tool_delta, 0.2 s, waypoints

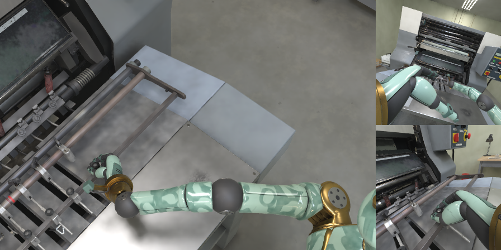R -212 1124 472, -73 65 21, 33 7 94, 0, tips 15 36 103, 15 49 105, 6 38 52. L 39 831 55, 16 46 87, 98 5 -21, 81, tips 13 10 103, 18 -89 104, 3 -89 105. Camera 2176, 2 88 47, 100 -2 0

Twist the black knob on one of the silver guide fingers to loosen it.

R500500495499500500500t502521490i503480490m500500500 L500502499500500500500
